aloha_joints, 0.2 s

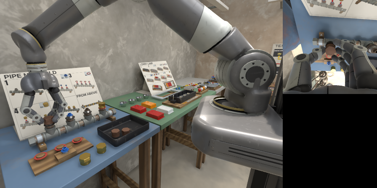R joints -20 44 -1 74 -19 72 104, 685 221 963, 0 -1 -100, -25 -97 0, 29, tips 0 -25 175, 30 18 176, 0 27 178, -30 17 176. Torso joints 759. Base. Camera 119 510 1199, 45 -85 -27, -88 -47 -1
[-0.356, 0.773, -0.024, 1.299, -0.336, 1.258, 1.809, 0.19, 0.000, -0.025, 0.175, 0.030, 0.018, 0.176, 0.000, 0.027, 0.178, -0.030, 0.017, 0.176, 0.759, 0.000, 0.000, 0.000]

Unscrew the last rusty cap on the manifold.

[-0.287, 0.771, 0.084, 1.303, -0.421, 1.257, 1.379, 0.09, 0.000, -0.019, 0.173, 0.030, 0.020, 0.176, 0.000, 0.020, 0.176, -0.030, 0.021, 0.177, 0.758, 0.000, 0.000, 0.000]
